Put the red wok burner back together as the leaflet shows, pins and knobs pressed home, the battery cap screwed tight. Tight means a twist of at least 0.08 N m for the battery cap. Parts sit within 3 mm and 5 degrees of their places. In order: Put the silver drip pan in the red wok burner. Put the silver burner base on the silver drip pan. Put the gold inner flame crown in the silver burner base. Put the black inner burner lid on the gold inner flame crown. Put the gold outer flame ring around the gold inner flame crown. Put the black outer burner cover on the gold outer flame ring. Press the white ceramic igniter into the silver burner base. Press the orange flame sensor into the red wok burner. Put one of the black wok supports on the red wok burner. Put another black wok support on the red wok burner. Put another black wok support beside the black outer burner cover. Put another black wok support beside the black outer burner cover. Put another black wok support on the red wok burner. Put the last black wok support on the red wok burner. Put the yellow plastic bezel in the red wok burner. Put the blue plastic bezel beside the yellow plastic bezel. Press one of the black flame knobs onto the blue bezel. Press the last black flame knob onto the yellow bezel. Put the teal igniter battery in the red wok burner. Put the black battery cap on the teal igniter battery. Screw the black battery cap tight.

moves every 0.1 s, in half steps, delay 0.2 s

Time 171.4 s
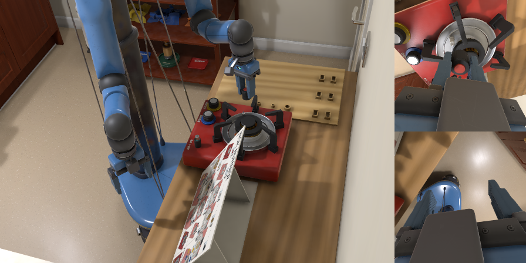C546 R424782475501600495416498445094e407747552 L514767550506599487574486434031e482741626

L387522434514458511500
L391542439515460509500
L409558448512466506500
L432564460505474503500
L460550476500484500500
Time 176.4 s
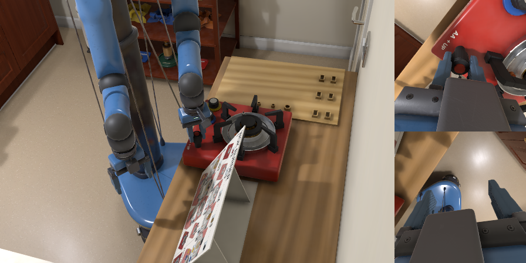C546 R425782475501600495416498445094e407747552 L473789526500600500597500526031e469730606

L500500500500498500510
L500500500500500500507
hold
hold
hold
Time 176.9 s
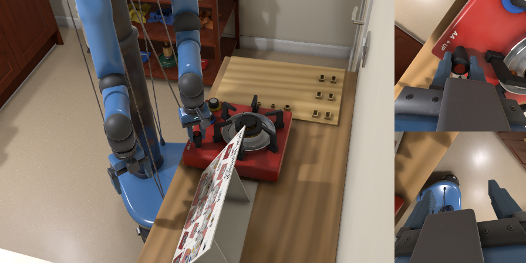C546 R425782475501600495416498445094e407747552 L473789526500600500597500524031e469730606

L500498500
L500498500500492500500
L500498500500456500500
L500500500500418500500
L500500500500400500500
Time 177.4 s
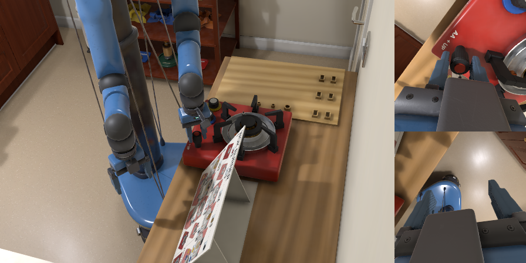C546 R425782475501600495416498445094e407747552 L473789526500600500595500531038e469729606

L500500500500396500500
L501500502500396500500
L501500502500396500500
L498498501500396500500
L498498501500398500500
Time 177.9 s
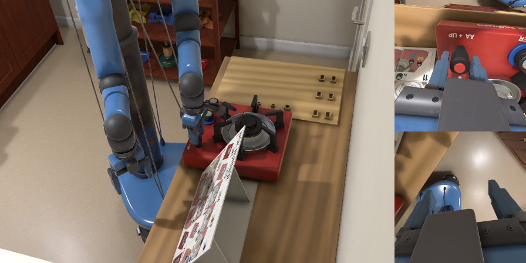C546 R425782475501600495416498445094e407747552 L473789526500600500531500595038e469730606

L500500500500398500500
L500500500500396500500
L500500500500396500500
L500500500500398500500
L500500500500398500500
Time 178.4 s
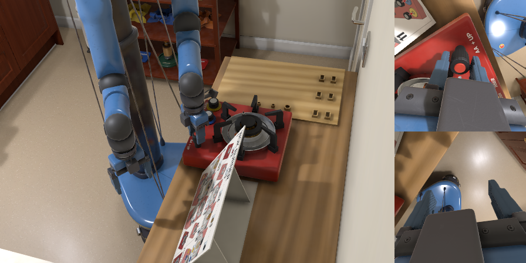C546 R425782475501600495416498445094e407747552 L473789526500600500438500578038e469730606

L500498500501396502500
L498498501501396502500
L500500500500396500500
L500500500500398500500
L498500501500398500500
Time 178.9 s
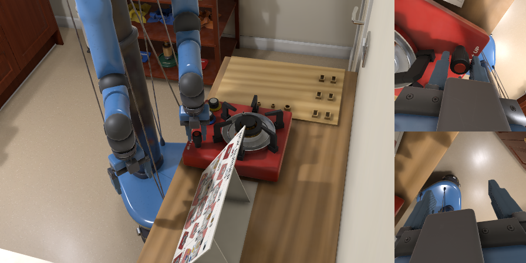C546 R425782475501600495416498445094e407747552 L473789526500600500400500492038e469730606

L500500500500396500500
L501500502500396500500
L501498502500396500500
L500498500500396500500
L500500500500398500500
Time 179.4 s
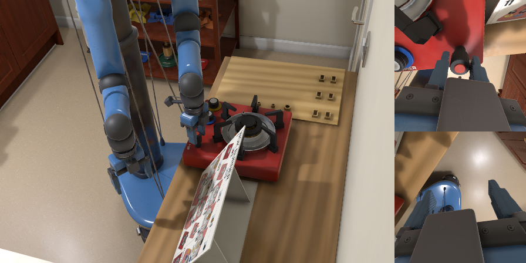C546 R425782475501600495416498445094e407747552 L473789526500600500452500413038e469730606

L498500501500398500500
L498500501500396500500
L500498500500396500500
L500498500500396500500
L500500500500398500500
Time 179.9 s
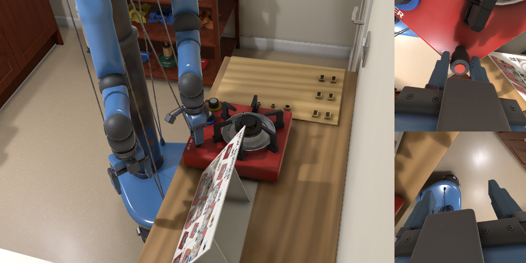C546 R425782475501600495416498445094e407747552 L473789526500600500546500411038e469730606

L500500500500398500500
L500500500500404500500
L500500500500440500500
L500500500500478500500
hold
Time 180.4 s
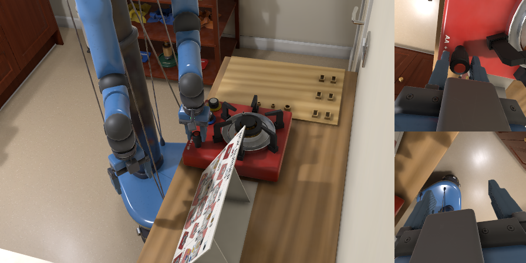C546 R425782475501600495416498445094e407747552 L473789526500600500598500482038e469729606

hold
L500498503500502500462
hold
L500500500
hold
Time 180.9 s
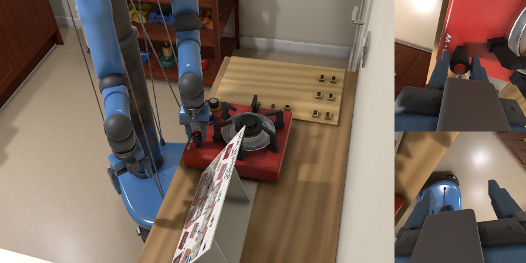C546 R425782475501600495416498445094e407747552 L473789526500600500599500486038e469730606

hold
hold
L500500500500506500500
L500500500500544500500
L500500500500584500500
L500500500498600501500
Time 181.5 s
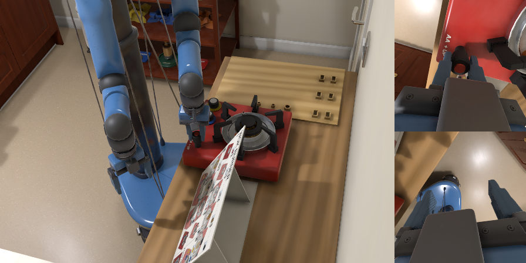C546 R425782475501600495416498445094e407747552 L473789526500600501599500484031e469729606

L500500500498602501500
L500500500500602500500
L500500500500604500500
L500498500498604501500
L500498500498604501500
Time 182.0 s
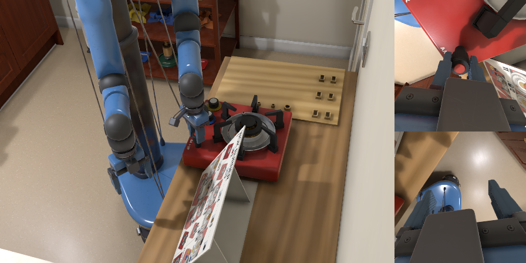C546 R425782475501600495416498445094e407747552 L473789526500600500550500413031e469730606

L498498501500604500500
L498498501500602500500
L498498501500602500500
L498498501500604500500
L498498501500604500500
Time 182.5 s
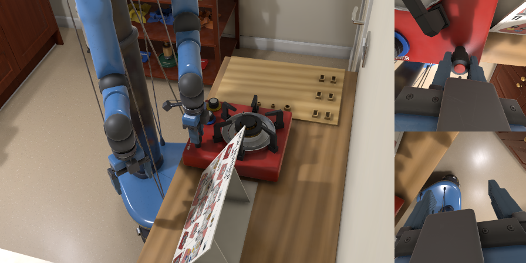C546 R425782475501600495416498445094e407747552 L473789526500600500455500411031e469730606

L498498501500604500500
L500498503500604500500
L500498503500604500500
L500498503500604500500
L501498502500602500500
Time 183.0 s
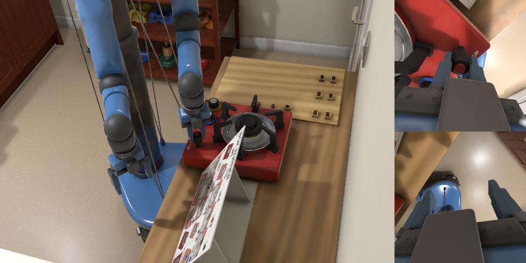C546 R425782475501600495416498445094e407747552 L473789526500600500402500478031e469730606

L501498502500602500500
L501498502500604500500
L501498502500604500500
L501498502500604500500
L501496502500604500500
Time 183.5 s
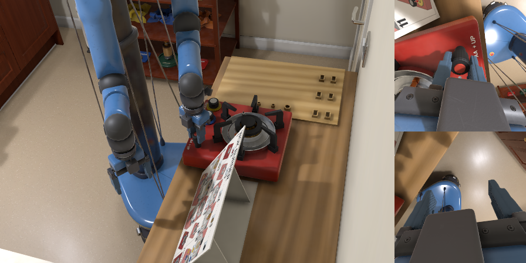C546 R424782475501600495416498445094e407747552 L473789526500600500435500576031e469730606

L501496502500602500500
L501496502500602500500
L501496502499604498500
L501496502499604498500
L500496500500604500500
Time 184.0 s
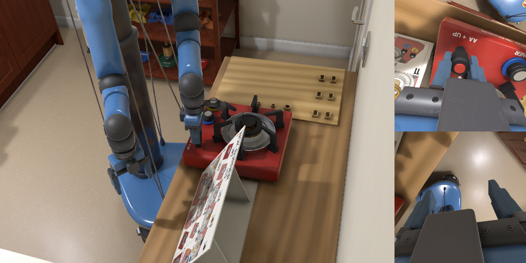C546 R424782475501600495416498445094e407747552 L473789526500600500527500596031e469730606

L500496500500604500500
L500496500499596498500
L500496500500560500500
hold
hold
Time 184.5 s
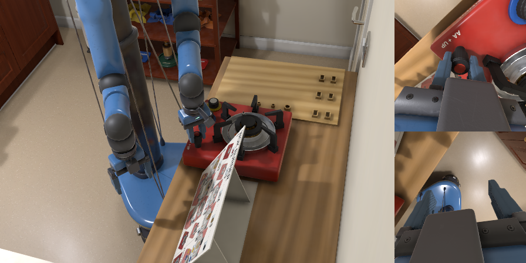C546 R425782475501600495416498445094e407747552 L473789526500600500594500533031e469730606

hold
hold
hold
L500492500
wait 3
L500492500497500500510
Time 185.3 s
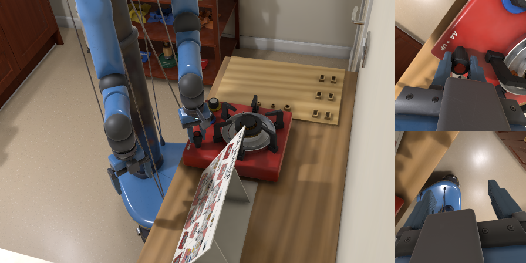C546 R425782475501600495416498445094e407747552 L473789526500600501597500524031e469730606

L500492500497500500507
L500492500500500500500
hold
hold
hold
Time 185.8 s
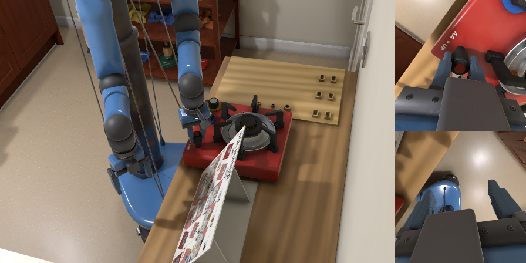C546 R425782475501600495416498445094e407747552 L473789526500600501597500524031e469730606

L500504503500478500500
L498502501500436500500
L500502500500406500500
L500500500500398500500
L500500503500396500500
